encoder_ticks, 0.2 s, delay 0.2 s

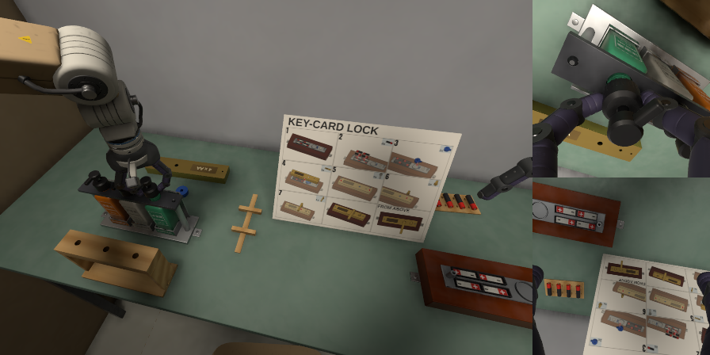R joints -18 138 37 119 -72 43 60, 310 -357 374, 0 0 -100, 0 100 0, 126, tips 0 -74 146, 0 74 147. L joints 113 27 -128 94 -64 12 89, 438 291 182, 6 9 -99, -42 91 5, 26, tips 0 22 145, 0 -20 146. Torso joints 616. Base. Head 3 49. Camera 94 3 633, 66 3 -75, 5 -100 0
1840,3616,2469,3400,1228,2533,2726,126,0,-74,146,0,74,147,3330,2355,591,3120,1316,2189,3059,26,0,22,145,0,-20,146,616,0,0,2048,2081,2603

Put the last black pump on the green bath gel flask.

1838,3617,2469,3398,1228,2533,2725,126,0,-74,146,0,74,147,3315,2353,589,3114,1325,2178,3058,12,0,1,137,0,9,132,616,0,0,2048,2081,2603
